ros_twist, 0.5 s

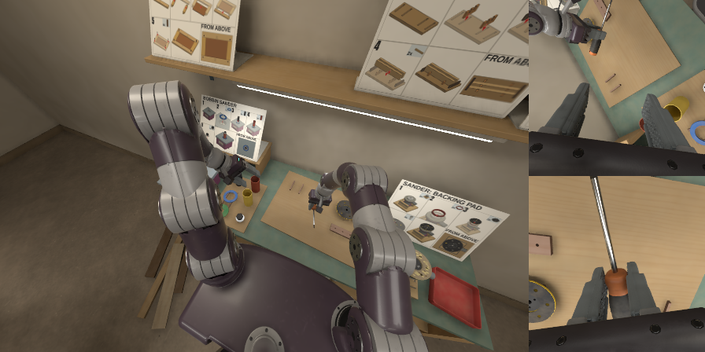R 495 -23 157, -4 6 -100, -26 96 7, 26. L 370 260 399, 34 -55 -76, -46 61 -65, 66. Base. Camera 11 33 970, 55 25 -80, 42 -91 0

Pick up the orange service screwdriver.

right_twist: {linear: {x: -0.122, y: -0.067, z: 0.088}, angular: {x: 0.55, y: 0.10, z: 1.00}}
right_gripper: {position: 0.000}
left_twist: {linear: {x: 0.019, y: -0.156, z: -0.007}, angular: {x: 0.24, y: -0.78, z: -1.20}}
left_gripper: {position: 0.066}
cmd_vel: {linear: {x: 0.000, y: 0.000}, angular: {z: 0.000}}
